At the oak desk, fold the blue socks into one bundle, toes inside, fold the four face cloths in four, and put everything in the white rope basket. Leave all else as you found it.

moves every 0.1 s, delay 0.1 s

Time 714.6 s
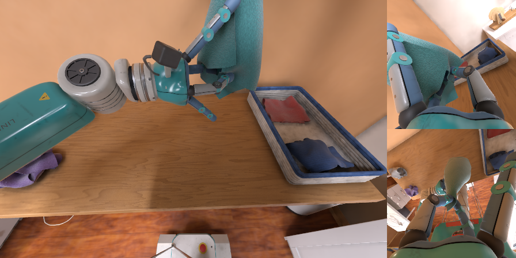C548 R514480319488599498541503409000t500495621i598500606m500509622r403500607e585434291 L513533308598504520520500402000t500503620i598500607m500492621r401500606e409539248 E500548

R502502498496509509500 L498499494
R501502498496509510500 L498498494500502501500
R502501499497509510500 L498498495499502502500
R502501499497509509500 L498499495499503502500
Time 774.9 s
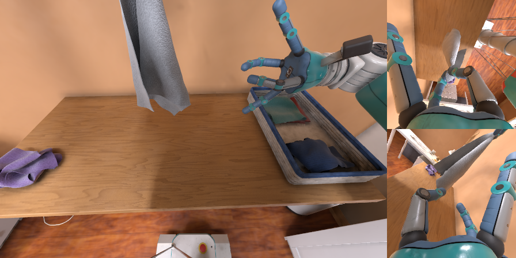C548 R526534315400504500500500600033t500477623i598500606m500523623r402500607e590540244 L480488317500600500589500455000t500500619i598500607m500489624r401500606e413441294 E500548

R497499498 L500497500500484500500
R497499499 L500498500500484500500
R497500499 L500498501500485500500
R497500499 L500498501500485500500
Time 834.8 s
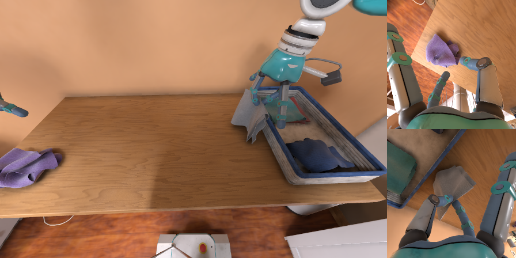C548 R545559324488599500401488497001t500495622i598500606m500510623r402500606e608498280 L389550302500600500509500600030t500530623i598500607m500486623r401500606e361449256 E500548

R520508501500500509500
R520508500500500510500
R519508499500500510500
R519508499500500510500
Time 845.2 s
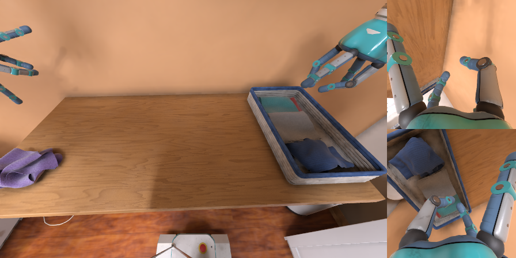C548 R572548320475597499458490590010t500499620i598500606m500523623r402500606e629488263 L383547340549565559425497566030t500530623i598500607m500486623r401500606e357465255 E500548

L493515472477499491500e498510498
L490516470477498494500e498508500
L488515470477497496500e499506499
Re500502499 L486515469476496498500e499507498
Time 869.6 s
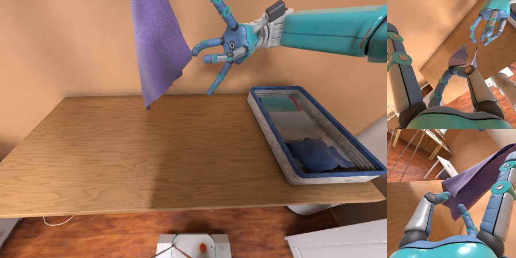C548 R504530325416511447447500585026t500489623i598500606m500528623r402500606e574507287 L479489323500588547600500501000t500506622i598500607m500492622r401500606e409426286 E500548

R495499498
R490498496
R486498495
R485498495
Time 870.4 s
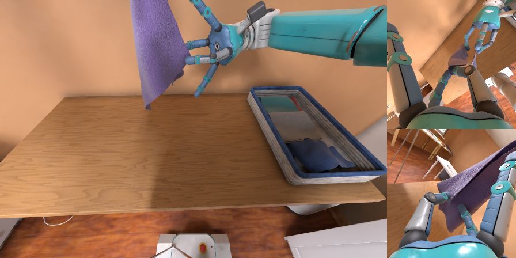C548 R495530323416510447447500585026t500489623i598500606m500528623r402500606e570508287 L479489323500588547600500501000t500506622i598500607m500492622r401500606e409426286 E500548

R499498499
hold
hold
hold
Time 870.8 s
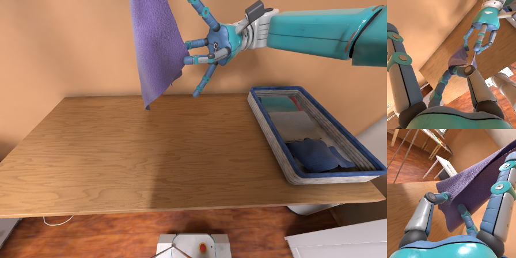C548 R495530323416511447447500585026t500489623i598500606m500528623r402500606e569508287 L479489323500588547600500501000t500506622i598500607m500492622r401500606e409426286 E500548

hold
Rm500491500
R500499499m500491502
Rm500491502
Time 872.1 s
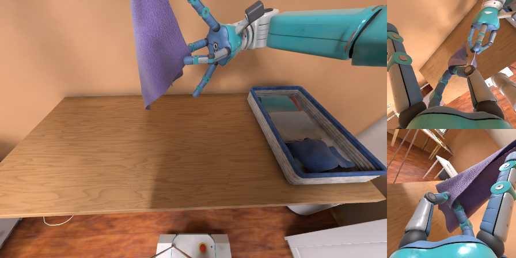C548 R495530323416511447447500585003t500489623i598500606m500505623r402500606e569508287 L479489323500588547600500501000t500506622i598500607m500492622r401500606e409426286 E500548

hold
hold
hold
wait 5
R501498498 L500499498499498499500
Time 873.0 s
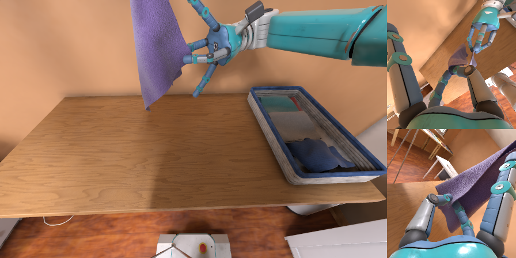C548 R495530323416511447447500585000t500494622i598500606m500507621r402500606e569508287 L479489323500588547600500501000t500506622i598500607m500492622r401500606e409426286 E500548

R502498497500501499500 L500499498498496497500
R503499496501503499500e516504497 L500499498498495495500
R505499495501503498500 L500499497497493494500
R506498494501504498500 L501499496496491493500
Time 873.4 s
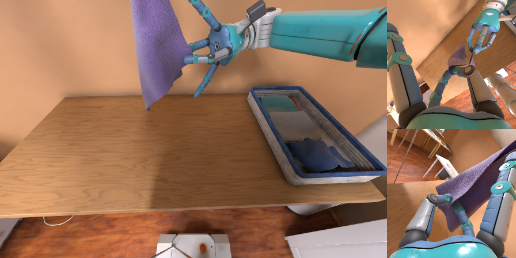C548 R496530322415512450449500586000t500494622i598500606m500507621r402500606e575509286 L479489322502590544600494507000t500506622i598500607m500492622r401500606e408427286 E500548

R506498494501504498500 L501500496495490492500
R506498494501504498500 L500500496495490492500
R506498493501505498500 L500500496496489492500
R507498493501505499500 L500501496496489492500
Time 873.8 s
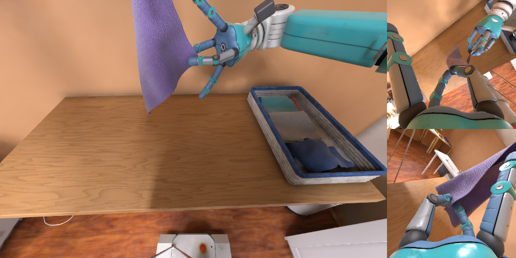C548 R498530320412515454454501589000t500494622i598500606m500507621r402500606e581511283 L479490321506592539597485520000t500506622i598500607m500492622r401500606e406428286 E500548

R508498493501504499500 L500501496495490492500
R507497493501504498500 L500501496495490492500
R507497494501504498500 L499502495495490491500
R507498493501504498500 L500502495496490491500
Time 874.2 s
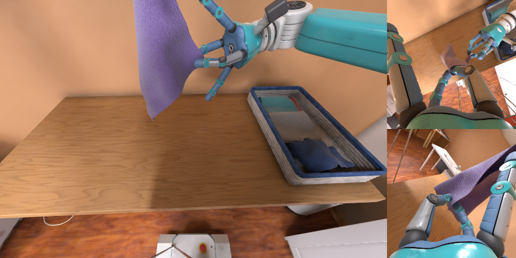C548 R501530318410518461460501592000t500494622i598500606m500507621r402500606e590514279 L479491320511593534590476537000t500506622i598500607m500492622r401500606e403430287 E500548

R507498493501505498500 L500502495495489492500
R508497493501505496500 L500502495494490493500
R508496493502504494500 L500502495494490493500
R507496493502504493500 L499502496493490493500
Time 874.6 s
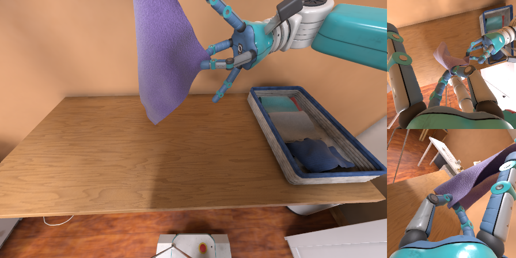C548 R504529315408523467467501594000t500494622i598500606m500507621r402500606e597514275 L479492318518594529579469552000t500506622i598500607m500492622r401500606e400433286 E500548

R507497493502504492500m500491495 L498502495493490493500
R508496493502505492500 L499503495493490493500e493503498
R508495493502505492500 L499504494493490493500
R509495492502504492500 L499504495493490492500
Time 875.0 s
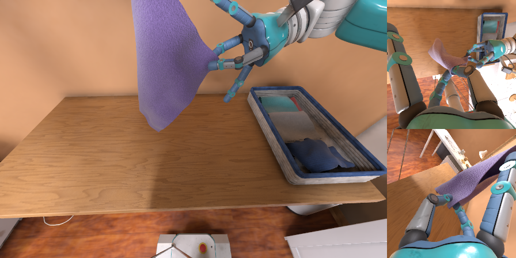C548 R508528313410536476474502597000t500494622i598500606m500507621r402500606e607510273 L479494316525594522564467569000t500506622i598500607m500492622r401500606e396435285 E500548

R508495493502504493500 L498504495493491492500
R508495493502505493500 L498504494493491493500
R509495493502505492500 L499505494493490493500
R509494492502504492500 L499505494493490493500
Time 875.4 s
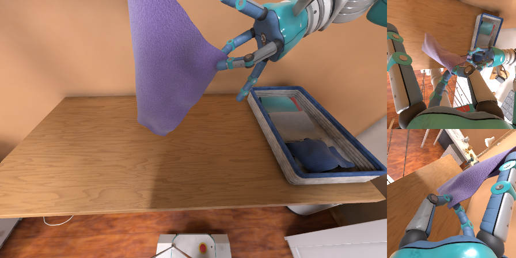C548 R511527310413545482480501598000t500494622i598500606m500507621r402500606e612506272 L479497314532593517552468579000t500506622i598500607m500493622r401500606e393438285 E500548

R508494492502504492500 L499505493493490493500
R508494493501504492500 L499506493493490493500
R508494493501504492500e511480501 L499507493493491493500
R508493493502504489500 L500507493493492493500
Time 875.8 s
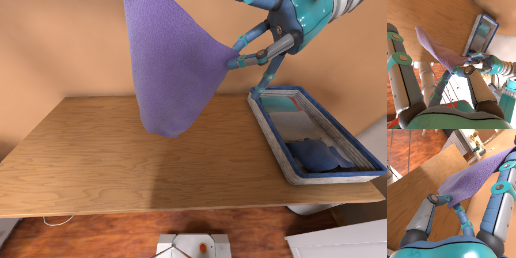C548 R515526308418556489487501599000t500494622i598500606m500507621r402500606e618499272 L478500311540591512535472589000t500506622i598500607m500493622r401500606e389441284 E500548

R508492493502503487500 L500508492492493494500
R508492492501502486500 L499509492492493494500
R508492492500502486500 L500510492493493494500
R507491493500503486500 L501511491493493494500
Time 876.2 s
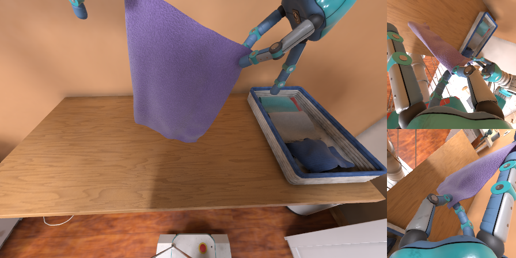C548 R519524305429571494492501600000t500494622i598500606m500507621r402500606e621488274 L478504308548588507522480596000t500506622i598500607m500493622r401500606e385446283 E500548

R507490492501503486500 L501511490492493494500
R508489492501502486500 L501512490492493494500
R508490492501502486500 L501513490493493494500
R507490493501502488500 L501512491493494495500
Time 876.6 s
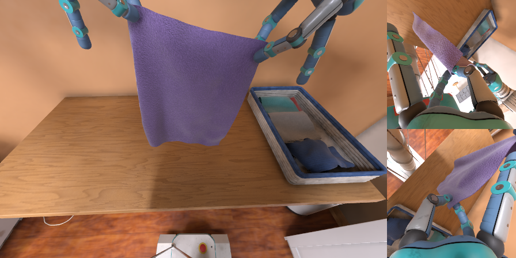C548 R523520302448585497497501600000t500494622i598500606m500507621r402500606e619477279 L479510304556583502509491599000t500506622i598500607m500493622r401500606e382452282 E500548

R505491493500502489500 L501510492494495495500
R504493494500501491500 L501508493496496496500
R503495496500501494500 L501506494497497498500
R502496498 L501503496498498499500
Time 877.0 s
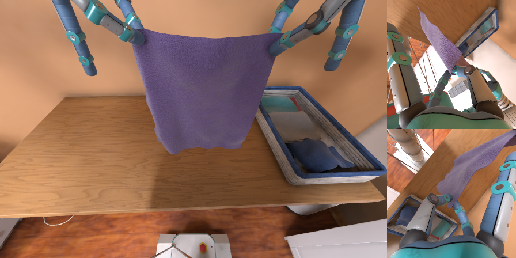C548 R526517300460592499499501600000t500494622i598500606m500507621r402500606e616473281 L480514301561579500502498600000t500506622i598500607m500493622r401500606e380455281 E500548

R501498499500500499500
hold
L499498500
hold
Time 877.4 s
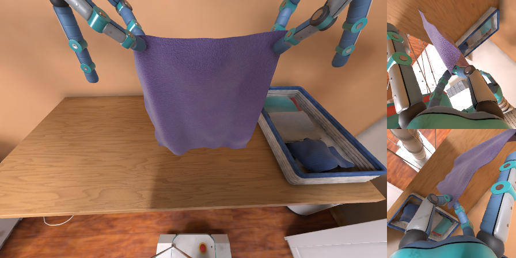C548 R526517299463593499500501600000t500494622i598500606m500507621r402500606e616472282 L480516300562579500500500600000t500506622i598500607m500493622r401500606e380456281 E500548

hold
hold
hold
hold
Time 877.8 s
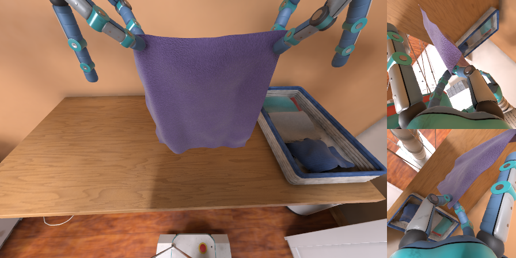C548 R526517299463593499500501600000t500494622i598500606m500507621r402500606e616472282 L480515300562579500500500600000t500506622i598500607m500493622r401500606e380456281 E500548

hold
hold
hold
hold
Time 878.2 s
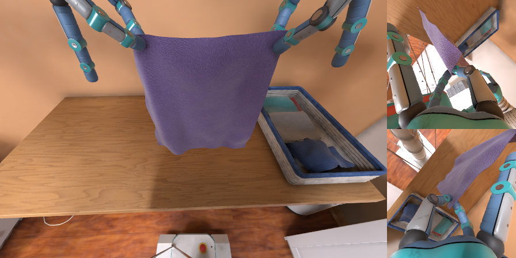C548 R526517299463593499500501600000t500494622i598500606m500507621r402500606e616472282 L480515300562579500500500600000t500506622i598500607m500493622r401500606e380456281 E500548

R495498497 L496499498
R490499496 L490499496
R484500495 L484500495e488498489
R481500494 L481501494e485497486
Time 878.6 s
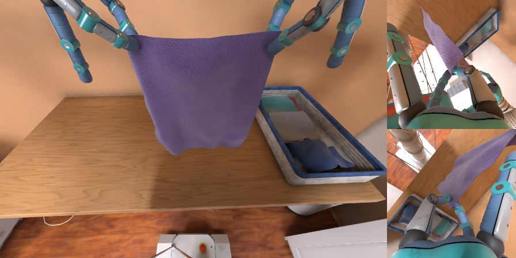C548 R523517298463593499499501600000t500494622i598500606m500507621r402500606e614472283 L477515300562579500500500600000t500506622i598500607m500493622r401500606e378456279 E500548

R479501493 L479502493
R478502493 L479504493
R479504493 L479505493
R481505493 L480506493
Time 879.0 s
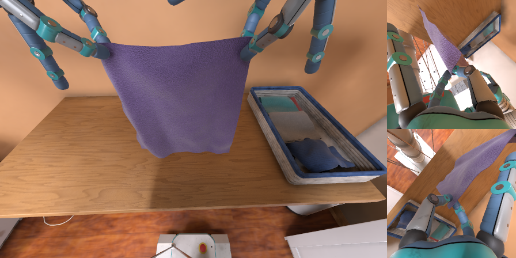C548 R514518296463593499499501600000t500494622i598500606m500507621r402500606e606473288 L468517297562579500500500600000t500506622i598500607m500493622r401500606e371455273 E500548

R483505493 L483507492
R485506493 L486509493
R487508492 L488511493
R489511492 L489514492
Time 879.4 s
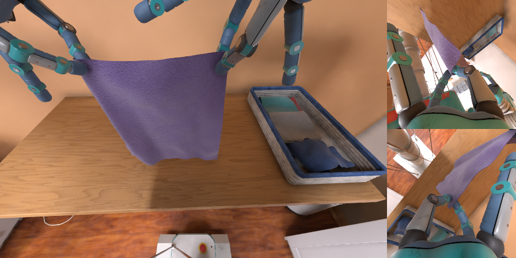C548 R506522293463593499500501600000t500494622i598500606m500507621r402500606e598476292 L460522294562579500500500600000t500506622i598500607m500493622r401500606e365457265 E500548

R491515492500500501500 L490518492
R492518492 L492521493
R495515494 L496517495
R500510497 L500512497
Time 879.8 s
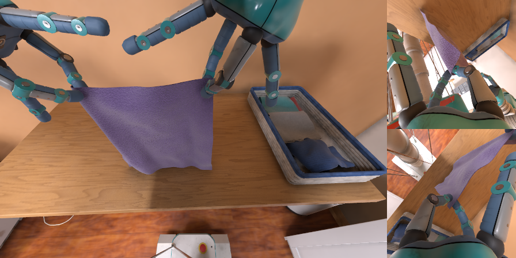C548 R503528290463593499499501600000t500494622i598500606m500507621r402500606e595481292 L457530291562579500500500600000t500506622i598500607m500493622r401500606e363460263 E500548

R510505499 L509506498
R519502499 L519502499
R525500500e524494490 L525500499e516503521
R527500500 L527500500e518502523
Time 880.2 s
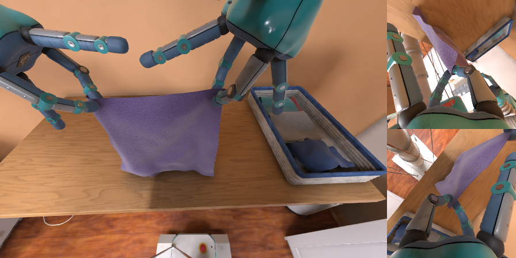C548 R508531290463593499500501600000t500494622i598500606m500507621r402500606e599483290 L462533291561579500500500600000t500506622i598500607m500493622r401500606e366463267 E500548

R525501502501500500500 L524500502
R522501504 L522500504501500500500
R520501509501500499500 L520499508502500500500
R519502512502500499500 L519499512502500500500
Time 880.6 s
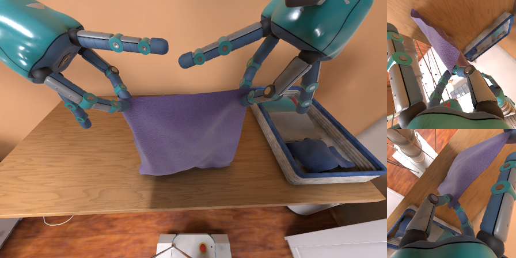C548 R519532292462593500500500600000t500494622i598500606m500507621r402500606e610480285 L472533293561579500500499600000t500506622i598500607m500493622r401500606e373465276 E500548

R517502515502500500500 L517499515502499500500
R515502516502500500500 L515500516502499500500
R511503517502500500500 L511500516502500500500
R508504517503500500500 L508501517503500499500
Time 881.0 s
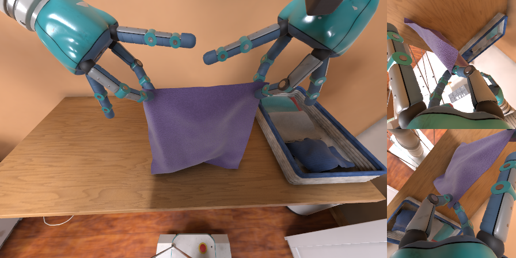C548 R526533299463593503500497600000t500494622i598500606m500507621r402500606e616479281 L480534300561579503499497600000t500506622i598500607m500493622r401500606e380467282 E500548

R506505516503500500500 L505501517504500499500
R504505515503500500500 L503502515503500500500
R501503512 L502501512502500500500
R500502509502500500500 L501501508502500500500
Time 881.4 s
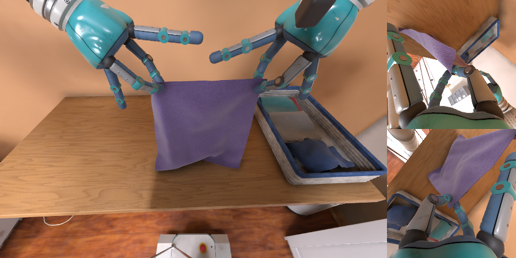C548 R528536306463593506500493600000t500494622i598500606m500507621r402500606e617480280 L482535307562579506500492600000t500506622i598500607m500493622r401500606e383468284 E500548

L500500504
hold
hold
hold
hold
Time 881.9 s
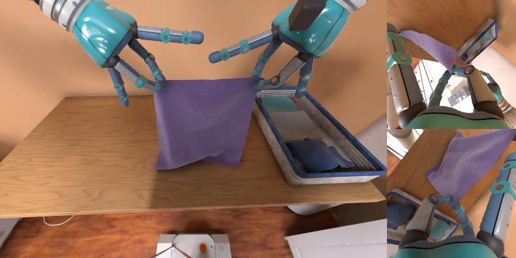C548 R528536308463592508499492600000t500494622i598500606m500507621r402500606e616480280 L482535309562578507500491600000t500506622i598500607m500493622r401500606e384469285 E500548

hold
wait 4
R499498504 L498498504
R497498510 L496498510e501495501
R494498518501500500500 L494498519501500500500e501496501
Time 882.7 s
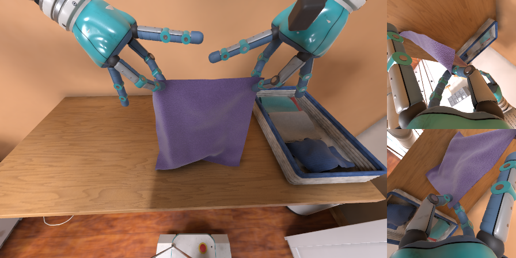C548 R528536309463592508500492600000t500494622i598500606m500507621r402500606e616480280 L482535310562578507500491600000t500506622i598500607m500493622r401500606e384469285 E500548

R493499525502500500500 L493498525502500500500e502503501
R494501528503500500500 L494501527503500500500e502507501
R495503526503500500500 L496503526503500500500e505507503
R497503520503500500500 L498503520502500500500
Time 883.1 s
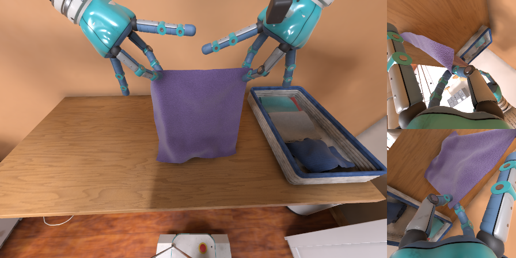C548 R525537320463592510499489599000t500494622i598500606m500507621r402500606e610481285 L479536321562578510500488599000t500506622i598500607m500493622r401500606e385470286 E500548

R499502512 L499502513502500500500
R500500505 L499501506
hold
hold
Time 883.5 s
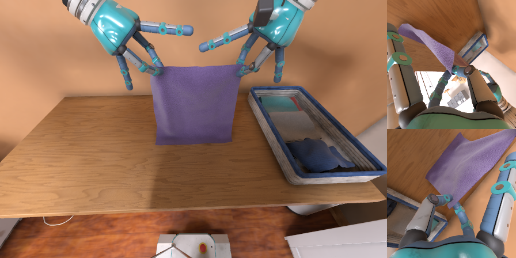C548 R525538325463592512499487599000t500494622i598500606m500507621r402500606e608482285 L478537326562578511500486599000t500506622i598500607m500493622r401500606e386471286 E500548

R500498499
hold
L500498499
hold
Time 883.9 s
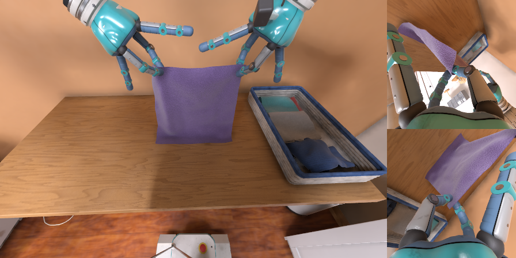C548 R525538325463592512499487599000t500494622i598500606m500507621r402500606e608482285 L478537327562578511500486599000t500506622i598500607m500493622r401500606e386471286 E500548

hold
L500498499
R499498499
hold
